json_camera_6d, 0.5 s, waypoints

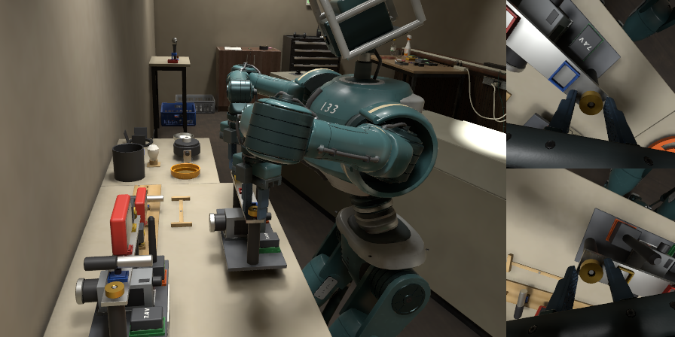R -40 -5 1265, -3 94 34, 70 26 -66, 38. L 3 92 1016, -4 94 35, 65 29 -70, 38. Base. Camera 628, 4 -94 -35
{"right": {"position": [-0.040, -0.005, 1.265], "rotation": [0.712, -0.219, 0.667, 0.702, 0.261, -0.663], "gripper": 0.038}, "left": {"position": [0.003, 0.092, 1.016], "rotation": [0.755, -0.202, 0.624, 0.655, 0.286, -0.700], "gripper": 0.038}, "base": [0.000, 0.000, 0.000]}

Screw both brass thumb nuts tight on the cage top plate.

{"right": {"position": [-0.040, -0.005, 1.266], "rotation": [0.630, -0.238, 0.739, 0.776, 0.234, -0.586], "gripper": 0.023}, "left": {"position": [0.003, 0.091, 1.016], "rotation": [0.677, -0.231, 0.699, 0.735, 0.262, -0.626], "gripper": 0.023}, "base": [0.000, 0.000, 0.000]}
